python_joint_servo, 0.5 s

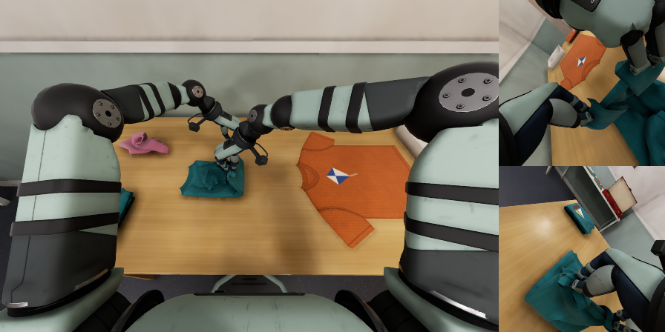R joints 132 10 49 98 8 -31 -70, 446 67 162, 0 0 -100, -1 100 0, 0, tips 12 28 105, 14 41 105, 4 41 106, -11 38 102. L joints 126 6 11 66 -41 -50 -52, 571 61 162, 0 -1 -100, -3 100 -1, 0, tips 12 -30 106, 16 -43 106, 4 -43 105, -11 -39 103. Torso joints 658. Base. Head 0 52. Camera 130 1 584, 61 0 -79, 0 -100 0
right.servo_j([2.303, 0.179, 0.851, 1.710, 0.137, -0.549, -1.218])
right.gripper.move(0.000)
right.move_thumb(0.012, 0.028, 0.105)
right.move_index(0.014, 0.041, 0.105)
right.move_middle(0.004, 0.041, 0.106)
right.move_ring(-0.011, 0.038, 0.102)
left.servo_j([2.193, 0.102, 0.193, 1.153, -0.721, -0.877, -0.911])
left.gripper.move(0.000)
left.move_thumb(0.012, -0.030, 0.106)
left.move_index(0.016, -0.043, 0.106)
left.move_middle(0.004, -0.043, 0.105)
left.move_ring(-0.011, -0.039, 0.103)
torso.move(0.658)
base.move(0.000, 0.000, 0.000)
head.move(0.000, 0.908)

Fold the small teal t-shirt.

right.servo_j([2.230, -0.001, 0.901, 1.562, 0.139, -0.516, -1.147])
right.move_thumb(0.015, 0.051, 0.096)
right.move_index(0.016, 0.030, 0.101)
right.move_middle(0.004, 0.033, 0.102)
right.move_ring(-0.010, 0.038, 0.102)
left.servo_j([2.180, 0.202, 0.111, 1.163, -0.773, -0.906, -0.996])
left.move_thumb(0.015, -0.055, 0.096)
left.move_index(0.016, -0.028, 0.100)
left.move_middle(0.004, -0.039, 0.102)
left.move_ring(-0.011, -0.039, 0.102)
